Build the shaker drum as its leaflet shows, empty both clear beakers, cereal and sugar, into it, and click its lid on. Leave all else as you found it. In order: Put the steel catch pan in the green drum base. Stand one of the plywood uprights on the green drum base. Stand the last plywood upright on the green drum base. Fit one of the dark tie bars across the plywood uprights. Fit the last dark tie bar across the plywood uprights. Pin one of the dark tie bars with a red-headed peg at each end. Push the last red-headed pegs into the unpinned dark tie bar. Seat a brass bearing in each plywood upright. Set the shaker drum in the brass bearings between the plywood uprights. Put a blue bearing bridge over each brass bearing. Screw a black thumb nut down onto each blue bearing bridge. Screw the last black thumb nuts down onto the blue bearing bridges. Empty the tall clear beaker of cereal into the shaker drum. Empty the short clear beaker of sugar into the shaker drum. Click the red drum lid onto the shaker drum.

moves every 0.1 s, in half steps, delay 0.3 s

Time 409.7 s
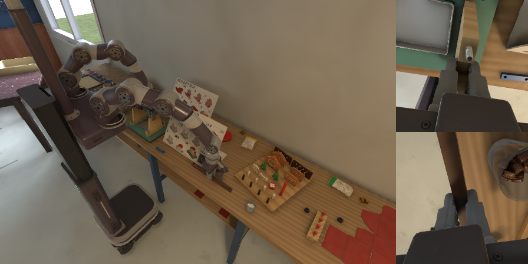C541 R518717411500600501565500576015e469613425 L423713530500600500575500434015e391594522

L497514500
L497514500
L497514500
L497514500
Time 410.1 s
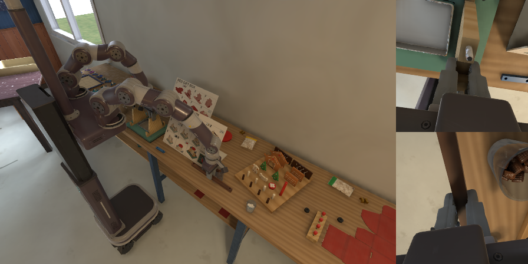C541 R518717411500600501565500576015e469613425 L423715530500600500576501434015e392595522

L496514501
L496518501
L498522501
L500498503500500500500
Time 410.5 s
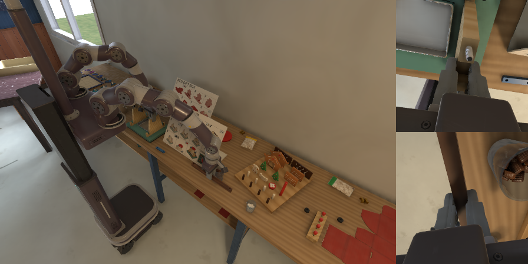C541 R518717411500600501565500576015e469613425 L423716529500600501576500435016e392597522

hold
hold
L498500501
hold
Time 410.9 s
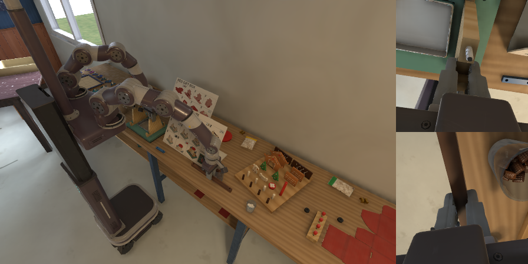C541 R518717411500600501565500576015e469613425 L423716529500600500576500435015e392597522

hold
L497498500
hold
hold
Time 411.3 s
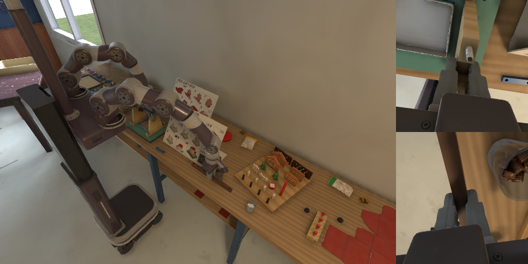C541 R518717411500600501565500576015e469613425 L423716529500600500576500435015e392597522

hold
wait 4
L497498500500500500520
hold
hold
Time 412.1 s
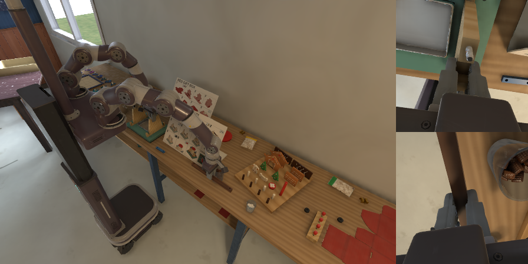C541 R518717411500600501565500576015e469613425 L423716529500600501576500435015e392597522

hold
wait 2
R497474500 L497478500
R497448500 L497452500
R494422502500502500500 L496424501
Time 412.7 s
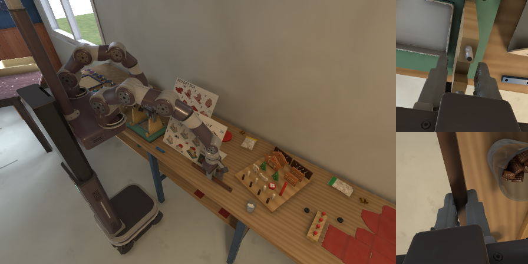C541 R518717411500600501565500576015e469613425 L423716529500600501576500435035e392597522

R490402506500504500500 L489406502
R476398521500514500500 L456422504
R458412537501528502500 L420454506498502501500
R439440555500542503500 L397480507
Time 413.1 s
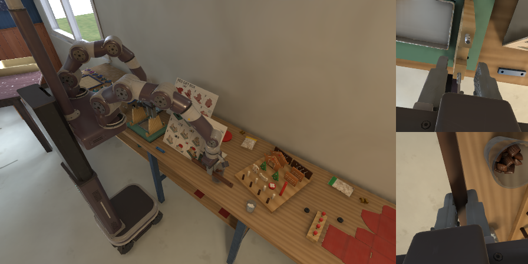C541 R518701412501600500566499575015e466600426 L422701530500600501576500435035e386584521

R426466570500552503500 L387494508
R420486575501556502500 L387500508
R419494578501556502500 L387500508
R420496575501556502500 L387500508
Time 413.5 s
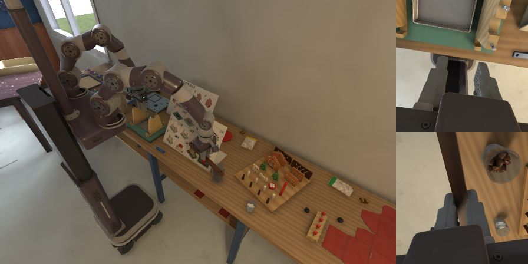C541 R508689421501600500582500557015e460586431 L406695531501600500575500434035e378576522

R418498576501558502500 L388504505
R418498576501556502500e483484523 L418514503e468506515
R423498573500552503500e466478540 L459514501e485510507
R453498543500532503500e479492521 Le496504501
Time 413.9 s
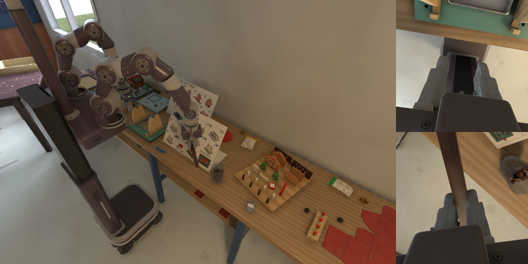C541 R489688439501600500599499512015e449574442 L379696533500600500575500434035e366570527

R482500516501512502500e494498508
hold
hold
hold
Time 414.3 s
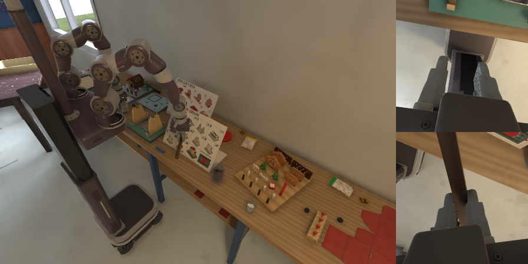C541 R479688450500600500599500487015e444571447 L374698533500600500575500434035e364572528

hold
R496496501
R496496501
hold
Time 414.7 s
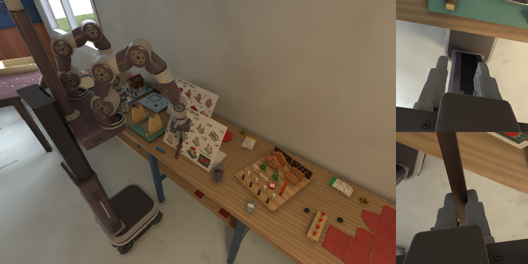C541 R479688449500600500599500487015e444571447 L374698533500600500575500434035e364572528

hold
R482500516500512500500 L488498508
R462502536500526500500e496498511 L478498517e475500508
R441504557500540500500e497494515 L470500523e464502510
R426504570500550500500e497492524 L465500527e464502510
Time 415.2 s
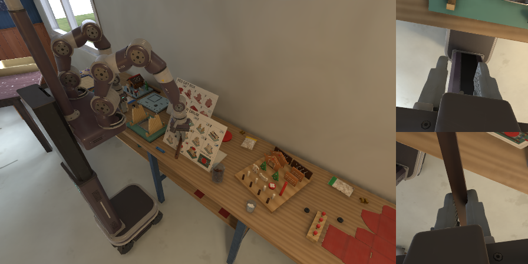C541 R478688450500600500599500486015e444570448 L374698533500600500575500434035e364572528

R418504576500554500500 L472498522e471500509
R418506576500556500500 L481498514e480500504
R418508576500558500500
R421508577501556502500
